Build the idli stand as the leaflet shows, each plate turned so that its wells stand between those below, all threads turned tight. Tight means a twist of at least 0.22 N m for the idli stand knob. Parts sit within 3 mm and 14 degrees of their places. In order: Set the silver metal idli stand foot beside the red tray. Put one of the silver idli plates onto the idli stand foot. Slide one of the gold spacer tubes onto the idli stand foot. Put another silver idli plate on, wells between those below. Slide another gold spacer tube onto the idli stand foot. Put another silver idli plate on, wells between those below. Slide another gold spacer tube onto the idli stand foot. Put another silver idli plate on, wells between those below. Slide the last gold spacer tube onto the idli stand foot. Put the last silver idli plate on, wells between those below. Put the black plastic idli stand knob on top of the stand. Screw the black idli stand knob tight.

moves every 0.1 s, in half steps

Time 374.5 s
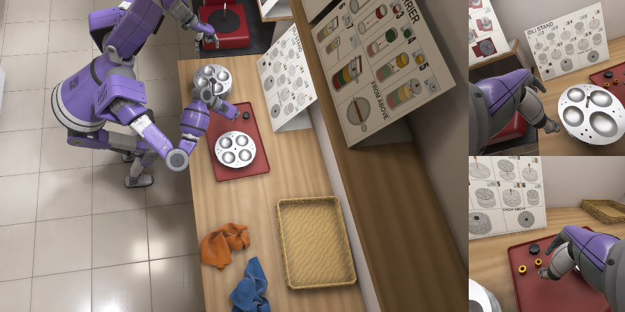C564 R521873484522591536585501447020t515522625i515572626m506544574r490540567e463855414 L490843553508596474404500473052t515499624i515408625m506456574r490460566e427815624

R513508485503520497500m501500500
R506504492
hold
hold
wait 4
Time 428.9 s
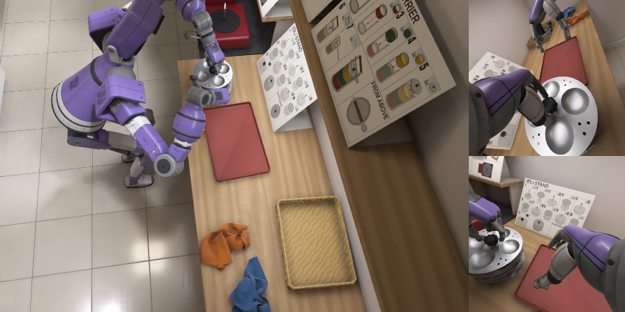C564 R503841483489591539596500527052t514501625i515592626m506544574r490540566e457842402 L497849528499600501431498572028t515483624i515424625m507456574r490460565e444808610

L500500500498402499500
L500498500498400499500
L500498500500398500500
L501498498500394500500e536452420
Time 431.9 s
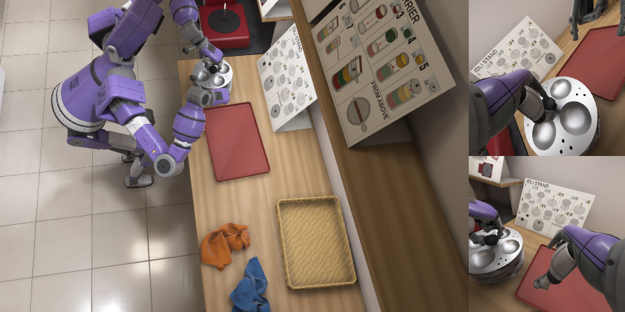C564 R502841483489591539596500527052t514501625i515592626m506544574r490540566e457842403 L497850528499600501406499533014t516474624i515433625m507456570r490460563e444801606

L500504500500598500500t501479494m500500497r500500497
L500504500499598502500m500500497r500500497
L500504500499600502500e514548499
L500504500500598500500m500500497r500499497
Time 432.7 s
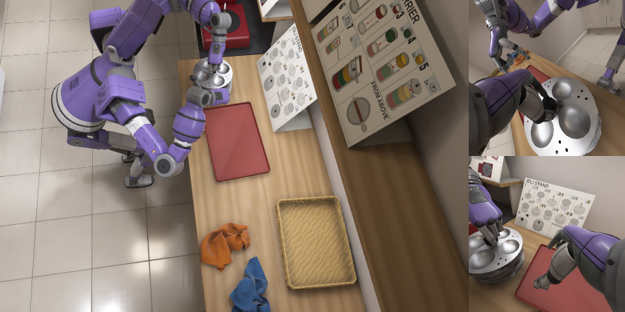C564 R503841483489591539596500527052t514501625i515592626m506544574r490540566e457842403 L497850528501600500523500597015t515474624i516433625m507456564r490459557e454818599

L500504500502596501500
L500504500502590501500t501484496i502516496r500499499
L500502500502558501500t500495499i500506499r500499500e524492444
Lt500501500i500499500m500500501r500501500
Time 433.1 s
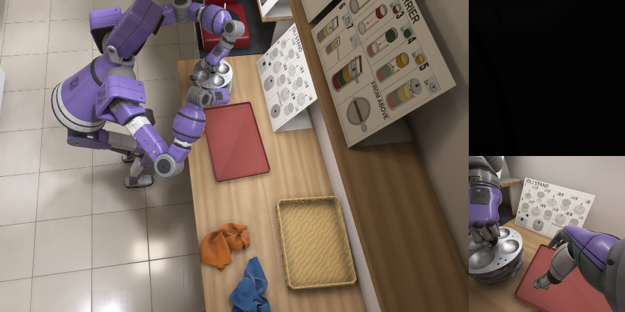C564 R503841482489591539596500527052t514501625i515592626m506544574r490540566e457842403 L497850528500600500574500567016t516475624i516432625m507455563r490457556e462818584

L499500502r500501501
L500498500t500501500i501498500
L500498500t500502500i500498500
L500498500500494500500t500506500i500494500m500501501r500500501
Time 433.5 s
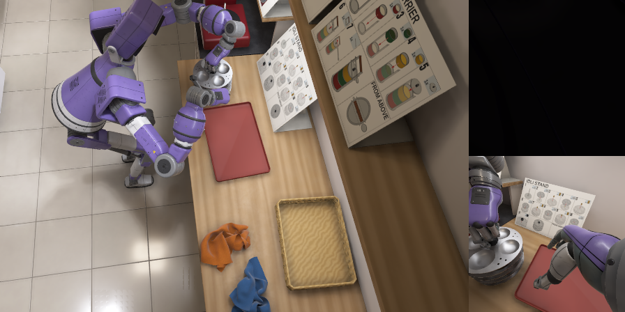C564 R503841483489591539596500527052t514501625i515592626m506544574r490540566e457842403 L497850528500600500575500566019t516477624i516430626m507455564r490458557e462818584

L500498500498458499500t499507500m500501505r500501505
L500498500500418500500t500505500m500501507r500501505e465502575
L500498503500400500500t500502500i499498500m500501507r500501506
L500498500498394499500m500500505r500500505e447488584
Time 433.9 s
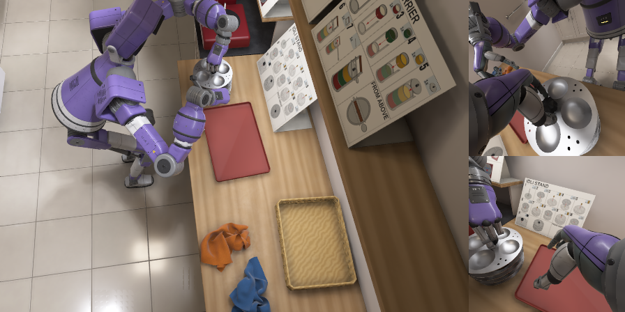C564 R503841483489591539596500527052t514501625i515592626m506544574r490540566e457842403 L497850528500600501533499594027t515483624i516424626m507457571r490459562e456818596

L500500500498396499500
L500498500498398499500m499500502r500500502e450468560
L500498500497398500500
L500498500497404500500m500500501e465448523
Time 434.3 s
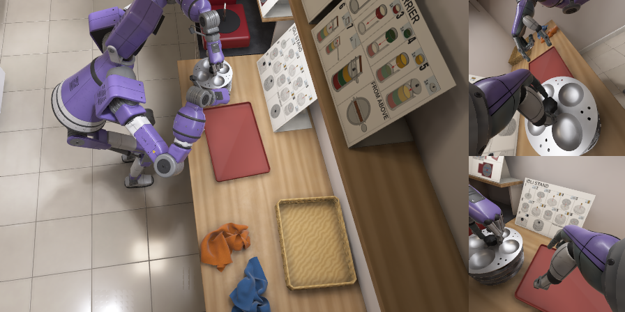C564 R503841483489591539596500527052t514501625i515592626m506544574r490540566e457842403 L497850528499600501458499591028t515483624i515424626m506457574r490460566e445811609

L500500500498406499500
L498498499498404499500
L498500499498402499500
L500500500500398500500e519446450
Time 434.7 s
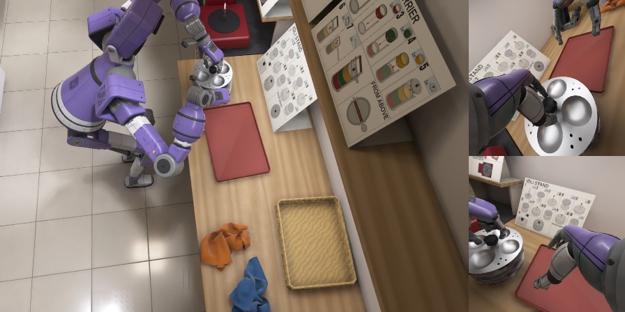C564 R502841483489591539596500527052t514501625i515592626m506544574r490540566e457842402 L497850528499600500409499541028t515483624i515424626m506457574r490460566e443800607

L501498498500396500500
L501498498501394498500
L502498501501396498500e546486418
L499500502502396501500
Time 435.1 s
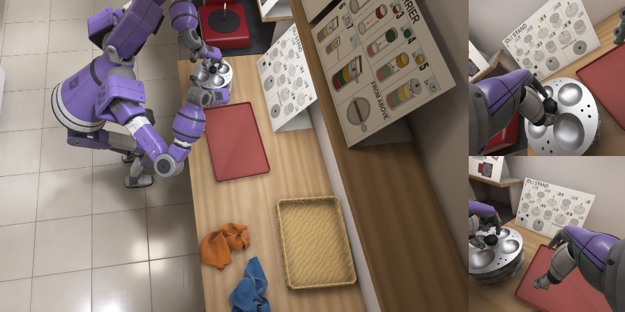C564 R502841483489591539596500527052t514501625i515592626m506544574r490540566e457842403 L497849528500600499406500465028t515483624i515424626m506457574r490460566e450792592

L498500499502422501500
L498500499503464500500
hold
hold
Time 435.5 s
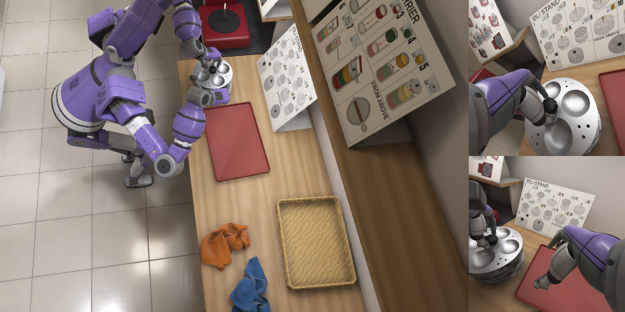C564 R503841483489591539596500527052t514501625i515592626m506544574r490540566e457842403 L497849528500600500425500434028t515483624i515424626m506457574r490460566e454792583

hold
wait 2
Lt500499500i500501500
L500502500t500495500i500506500
L500504500499500502500
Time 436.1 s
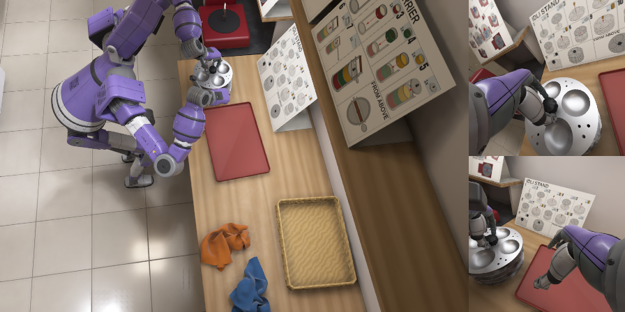C564 R503841483489591539596500527052t514501625i515592626m506544574r490540566e457842403 L497850528500600500425500434024t515481625i515427626m506457574r490460566e455792583

Lt500495500i500506500
Lt500496500i500506500
Lt500496500i500506500
Lt500495500i500501500
L500504500t500496499i501506499
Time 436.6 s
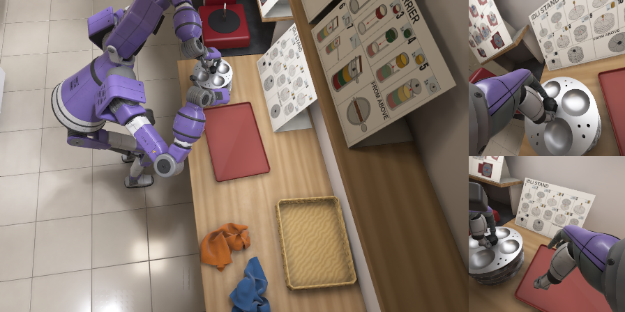C564 R503841483489591539596500527052t514501625i515592626m506544574r490540566e457842403 L497850529500600500425499434017t515476625i515431626m507457574r490460566e455792583

L500508500500508500500t501488497i502514496m500500497r500500498
L500506500500544500500t502481494i503521493r500500497
L501504498500582500500t501479494i503522493m500500497e473512566
L500504500500600500500i503522493m500500497r500500497
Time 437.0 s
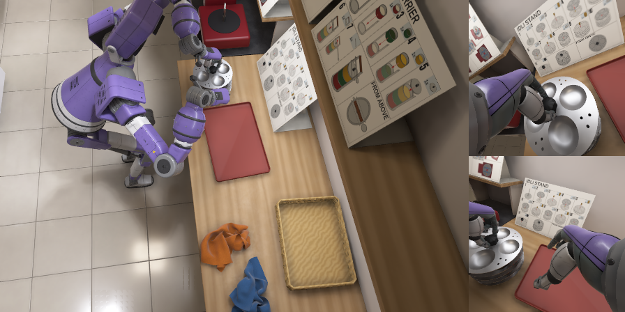C564 R503841483489591539596500527052t514501625i515592626m506544574r490540566e457842402 L497850528500600500408500461015t515475624i515433625m507457571r490460563e452794591

L498504499500604500500m500500497r500500497
L498504499500604500500m500500497e462542576
L498504499499606502500m500500497r500500497
L500504500499600502500
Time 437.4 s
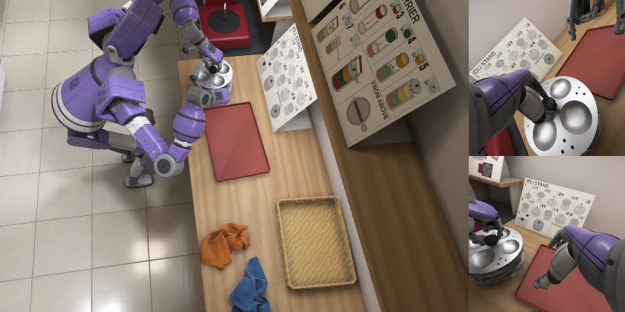C564 R503841483489591539596500527052t514501625i515592626m506544574r490540566e457842403 L497850528500600501407499537015t515474624i515433625m507456568r490460560e444802607

L499504502499598502500m500500497r500499497
L499504502500598500500
L500504500500596500500m500500497r500499498e521558494
L500504500499596502500
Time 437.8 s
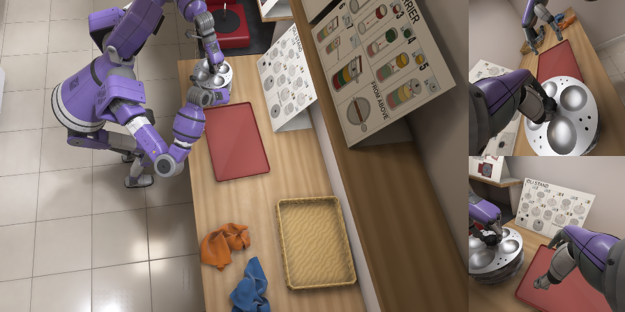C564 R502841483489591539596500527052t514501625i515592626m506544574r490540566e457842403 L497850528501600501455499589015t515474624i515433625m507456565r490459557e445813609

L499504502500602503500
L499504502502604501500m500499499r500499499
L499504502502606501500
L499504502500606503500e550498416
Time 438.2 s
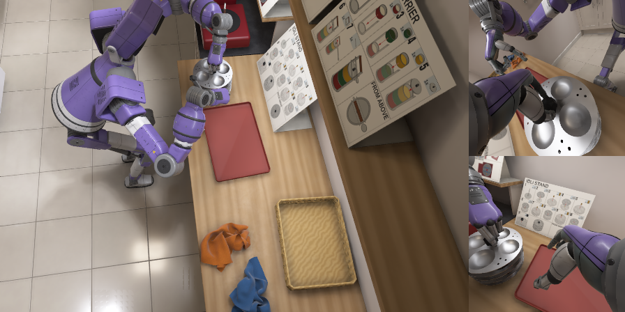C564 R503841483489591539596500527052t514501625i515592626m506544574r490540566e457842403 L497850528501600500530499595015t515474624i515433625m507456563r490458556e455821597

L499504502502604501500t501481495i504521493r500499500
L500502500502578501500t501491498i502510498
L500500500502536501500t501500500i500499500r500501500
L499500502t500501500r500501500
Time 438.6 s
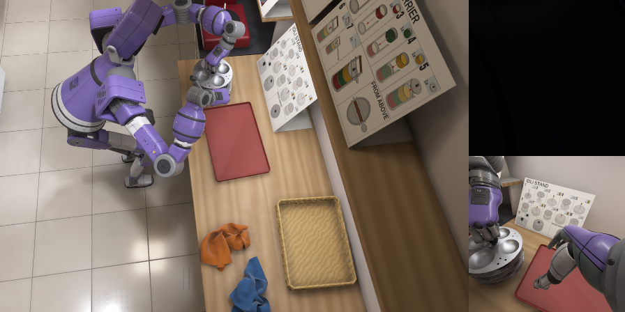C564 R503841482489591539596500527052t514501625i515592626m506544574r490540566e457842403 L497850528500600499575500566016t516475624i515432626m507455563r490457556e462819584

L499498502t499501500i499498500
Lt500502500i500499500
L500498500t500503500i500497500
L500498500500472500500t500507500i501493500m500501505r500501504e491494526
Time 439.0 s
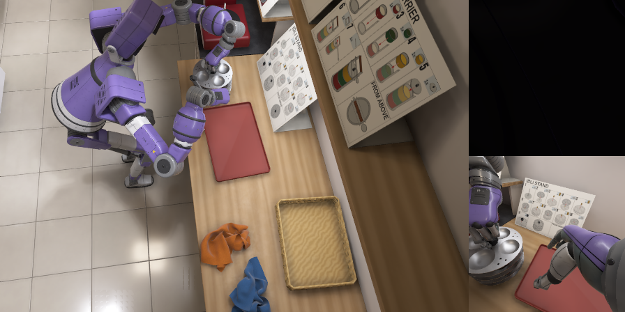C564 R503841483489591539596500527052t514501625i515592626m506544574r490540566e457842403 L497850528501600500575500566020t515478624i514430626m507455563r490458556e462819583

L500498500500430500500t500505500m500501506r500502506
L499498502500404500500m499500507r500502508
L500498500498394499500t500501500i500499500m499500506e446490588
Re497500500 L500498500497394500500m500500505r500500504
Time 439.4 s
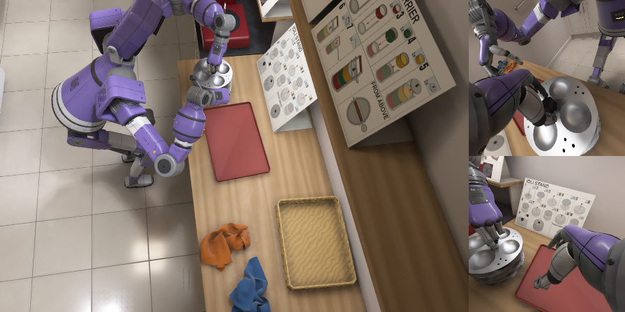C564 R503841483489591539596500527052t514501625i515592626m506544574r490540566e457842403 L497850528501600502521498598028t515482624i515423626m506456571r490460564e454818599

L500498500497394500500
L500500500497396500500m500500502
L500496500498400499500e460450532
L500498500498402499500
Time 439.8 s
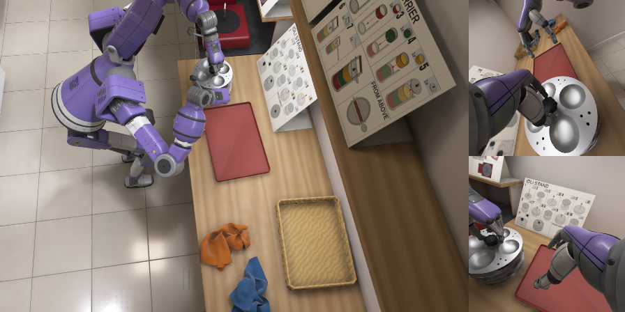C564 R503841483489591539596500527052t514501625i515592626m506544574r490540566e457843403 L497850528499600502448498585028t515483624i515423626m506457574r490460566e445810609

L500498500498404499500
L500500500498406499500
L500500500498400499500e515448458
L501498498500394500500
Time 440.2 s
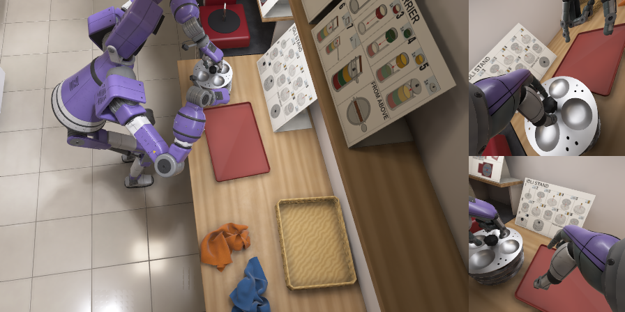C564 R503841483489591539596500527052t514501625i515592626m506544574r490540566e457843403 L497850529499600500404499528028t515483624i515423626m506457574r490460566e444800605

L501498498501396498500
L500498500501396498500e538460412
L500500500500394500500
L498500499502408501500e531480416
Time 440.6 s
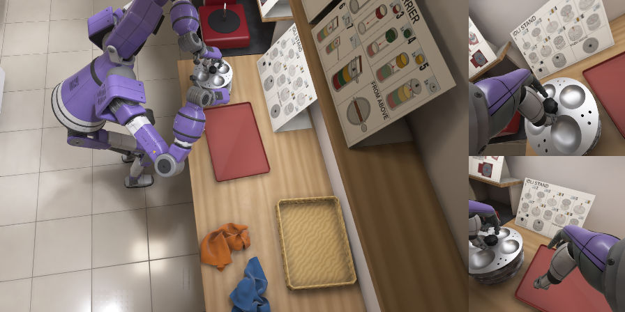C564 R503841483489591539596500527052t514501625i515592626m506544574r490540566e457843403 L497849528500600499413499451028t515483624i515423626m506457574r490460566e452792588

L498500499502448501500
L500500500502482501500
L499500502
hold
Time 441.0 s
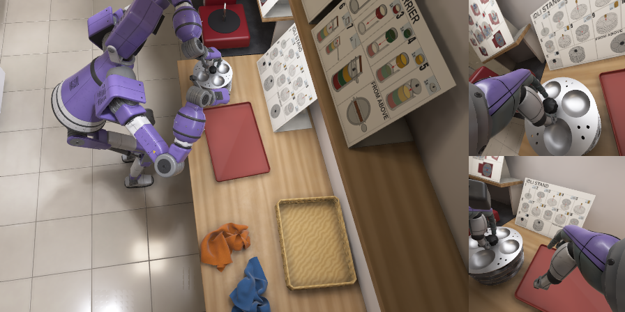C564 R503841483489591539596500527052t514501625i515592626m506544574r490540566e457843403 L497849529499600500426499432028t515483624i515423626m506457574r490460566e454790582

hold
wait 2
L500502500t500496500i500505500
L500502500501500498500t500495500i500506500
L500502500i500506500
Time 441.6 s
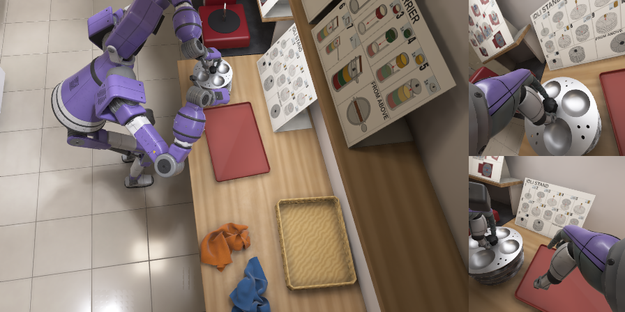C564 R503841483489591539596500527052t514501625i515592626m506544574r490540566e457843403 L497850528500600500426500433022t515479624i515428626m506457574r490460566e454790582

Lt500496500i500506500
Lt500496500i500506500
L500502500t500496500i500506500
L500504500i500505499
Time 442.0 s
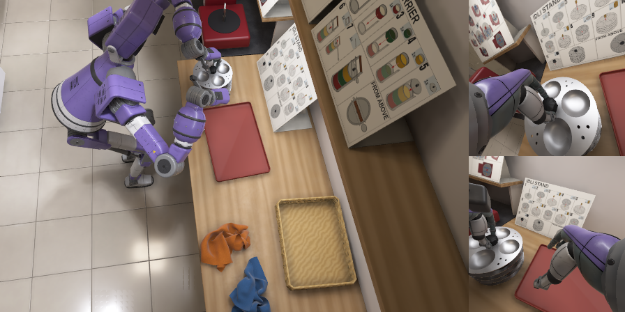C564 R503841483489591539596500527052t514501625i515592626m506544574r490540566e457843403 L497850528500600500426500433018t515477625i515432626m506457574r490460566e454790582

L500508500500506500500t501489497i502513496m500500498r500500498
L500508500500542500500t501481495i503520493m500500497r500500497
L500504500499582502500t501480494i503521493m500500497e472514573
L500504500499602502500t501479494i503521493m500500497r500500497
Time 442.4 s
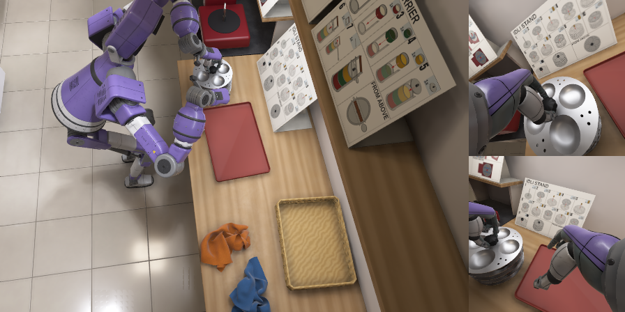C564 R502841483489591539596500527052t514501625i515592626m506544574r490540566e457843403 L497850528500600500405500468015t516475624i515434625m506456571r490460563e451792590

L498504499500606500500m500500497r500500497e462536588
L497504500500606500500m500500497
L497504500499608502500m500500497r500500497
L499504502499604502500e475548552
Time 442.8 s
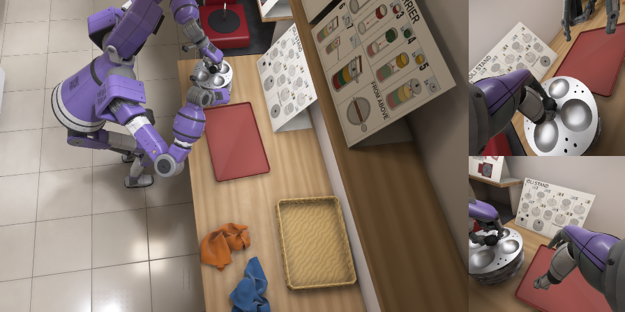C564 R503841483489591539596500527052t514501625i515592626m506544574r490540566e457843403 L497851528499600501411499545015t515474624i515433625m506456567r490460559e444801606

L499504502497598500500t501481495m500500497r500499497
L500504500500596500500
L500504500500596500500m500500497e521568497
L499504502499598502500m500499498r500499499
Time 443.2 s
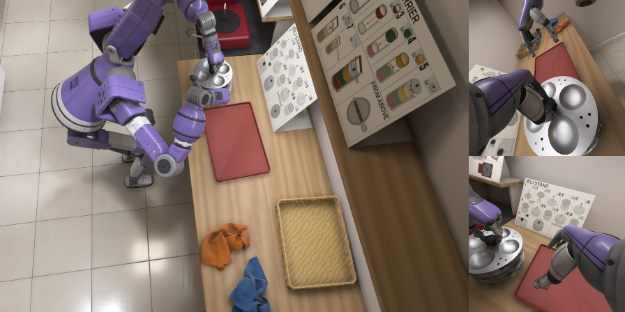C564 R502841483489591539596500527052t514501625i515592626m506544574r490540566e457843403 L497851528501600501462500592015t516475624i515433625m506456564r490459557e445812609

L499504502499602502500
L499504502502606501500
L499504502502606501500m500499499r500499499
L500504503502606501500e548498418
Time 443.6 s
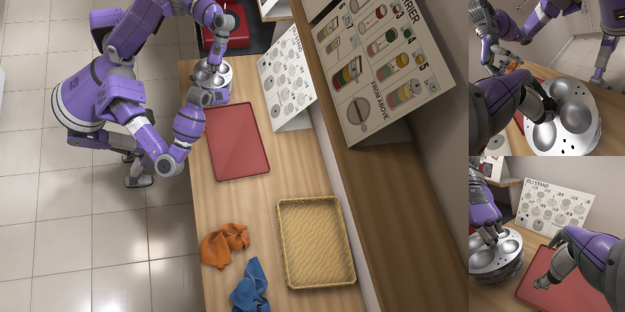C564 R503841482489591539596500527052t514501625i515592626m506544574r490540566e457843403 L497851528500600500538500593016t515475624i515433625m506455563r490457556e455820598

L500504503502604501500t501481495
L500502500502580501500t500491498i501510498e535488425
L500502500502536501500t500501500i500501500m500501501r500501501
L500500503i500499500
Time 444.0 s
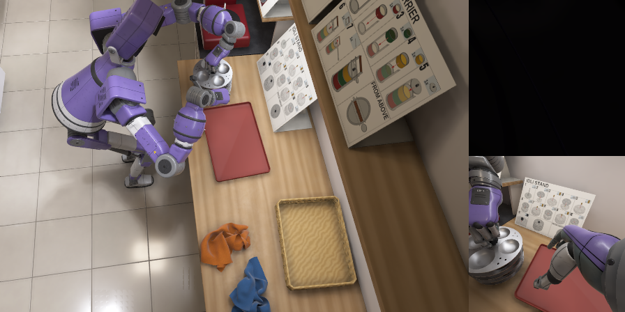C564 R503841483489591539596500527052t514501625i515592626m506544574r490540566e458843403 L497851528500600500575500566017t516476624i515432625m506455563r490458556e462818584

L500498503t500501500i500498500
L500498500t500502500i500498500
L500498500t500503500i500498500
L500498500500472500500t500506500i501494500m500501504r500501504
L500498500500428500500m500501507r500501505e470500566
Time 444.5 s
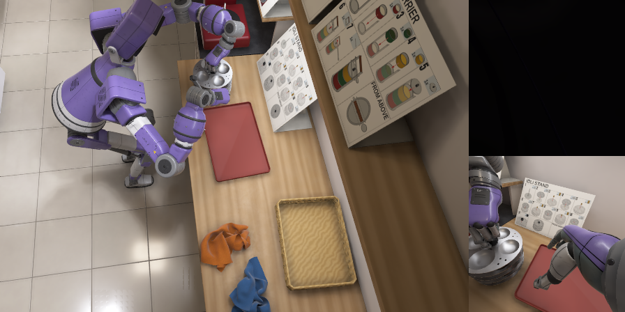C564 R503841482489591539596500527052t514501625i515592626m506544574r490540566e458843403 L497850528500600501570500572022t515479624i515428625m506456564r490458557e461818586

L502498501498402499500i500496500m500501507r500502506
L500498503498392499500m500500506r500501505
L500500500497394500500i500499500m500500504r500500504e443482580
L500500500497392500500
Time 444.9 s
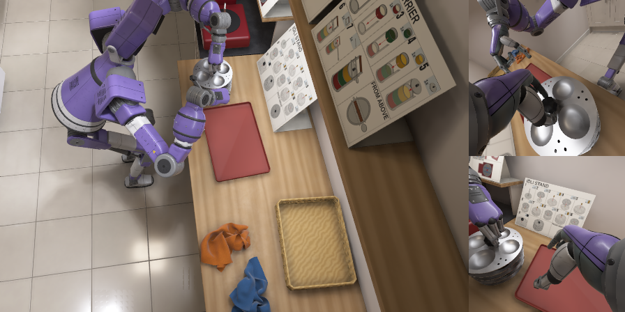C564 R503841483489591539596500527052t514501625i515592626m506544574r490540566e457843403 L497850528500600501501499600027t515483624i515424625m506457573r490460564e451816603

L500498500498394499500r500500502
L498498499498402499500
L498498499498408499500m500500501e473444511
L500498500498406499500
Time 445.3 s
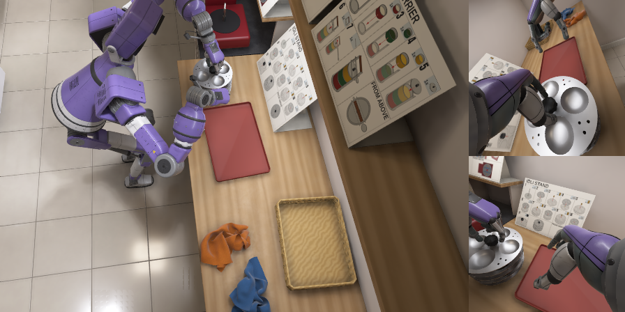C564 R503841483489591539596500527052t514501625i515592626m506544574r490540566e457843403 L497850529499600501433499574028t515483624i515424625m506457574r490460566e443806610

L500498500498406499500e506468481
L501500498498402499500
L501500498500396500500
L498498499500394500500
